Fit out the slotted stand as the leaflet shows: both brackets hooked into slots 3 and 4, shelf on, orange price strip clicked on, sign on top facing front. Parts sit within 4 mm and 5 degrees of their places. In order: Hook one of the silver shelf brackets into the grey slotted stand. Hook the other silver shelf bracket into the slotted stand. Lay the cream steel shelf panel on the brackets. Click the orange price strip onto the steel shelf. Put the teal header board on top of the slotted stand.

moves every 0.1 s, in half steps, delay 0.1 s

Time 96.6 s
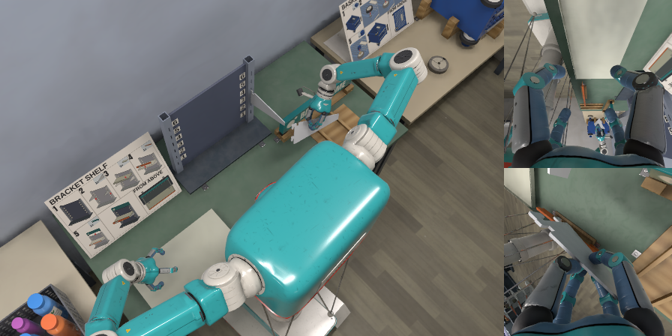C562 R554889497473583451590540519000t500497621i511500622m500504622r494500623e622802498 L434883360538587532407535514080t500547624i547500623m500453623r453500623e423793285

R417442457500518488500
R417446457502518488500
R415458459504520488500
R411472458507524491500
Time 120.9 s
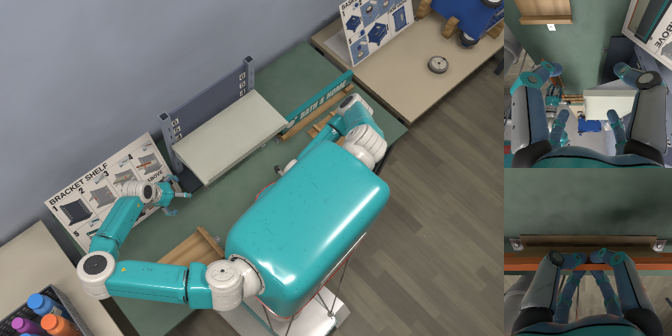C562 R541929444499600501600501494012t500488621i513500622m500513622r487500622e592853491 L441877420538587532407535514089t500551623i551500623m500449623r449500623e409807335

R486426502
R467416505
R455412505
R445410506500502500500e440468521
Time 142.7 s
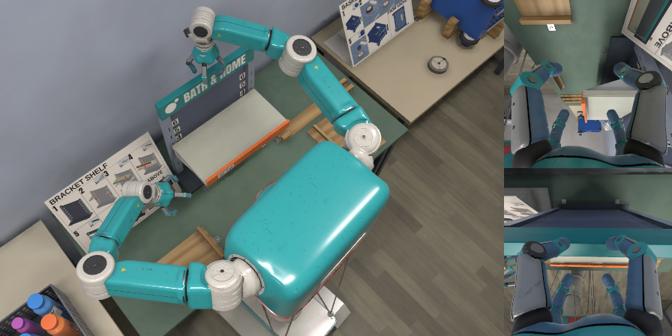C562 R468821505498600498600501493067t500459623i540500624m500540623r460500623e538785493 L441877420538587532407535514089t500551623i551500623m500449623r449500623e409807335

R576494440e577488538
R578494439t500499500e576482530
R578494439e569486522
R573496442
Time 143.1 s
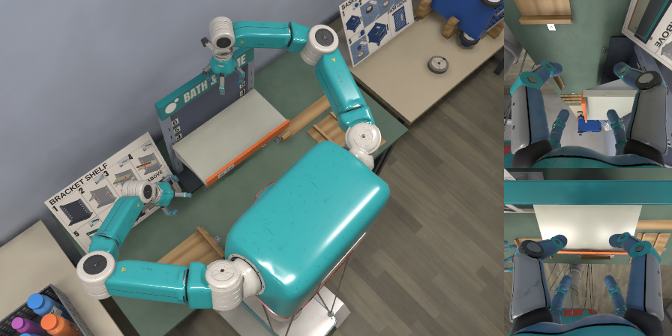C562 R483819493498600498600502493076t500456623i545500624m500545623r455500623e555783501 L441877420538587532407535514089t500551623i551500623m500449623r449500623e409807335

R560496450
R544496462
R525496479 L500498498
hold
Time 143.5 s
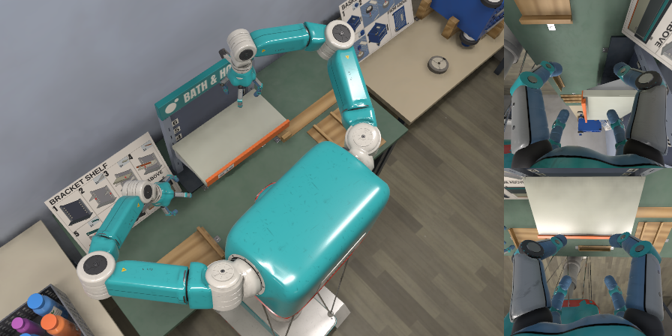C562 R496819482498600498600502493076t500455623i545500623m500545623r455500623e566782504 L441877420538587532407535514089t500551623i551500623m500449623r449500623e409807335

hold
hold
hold
hold
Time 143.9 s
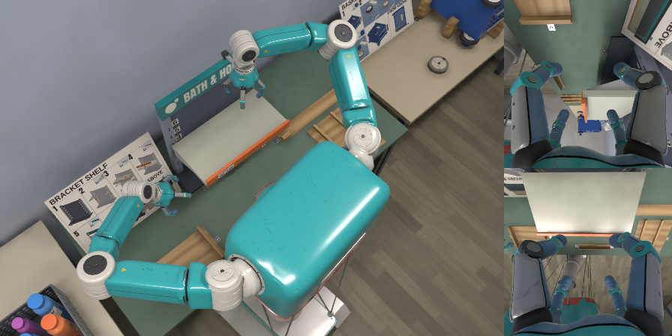C562 R497819482498600498600501493076t500455623i545500623m500545623r455500623e566782504 L441877420538587532407535514089t500551623i551500623m500449623r449500623e409807335

hold
hold
hold
hold
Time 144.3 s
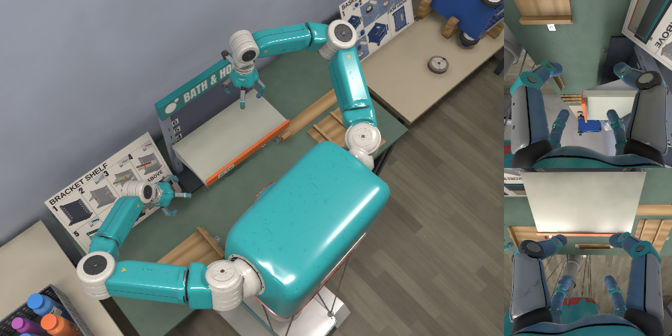C562 R497819482498600498600501493076t500455623i545500623m500545623r455500623e566782504 L441877420538587532407535514089t500551623i551500623m500449623r449500623e409807335

hold
hold
hold
hold
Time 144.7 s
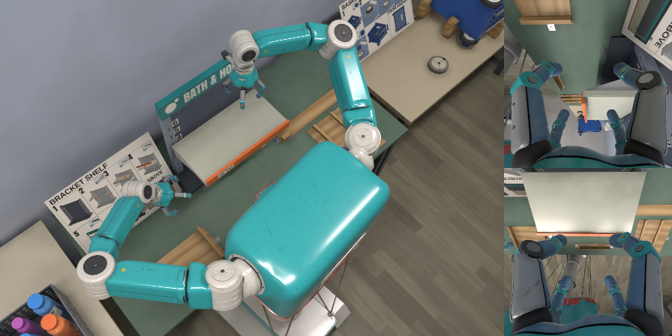C562 R497819482498600498600501493076t500455623i545500623m500545623r455500623e566782504 L441877420538587532407535514089t500551623i551500623m500449623r449500623e409807335

done
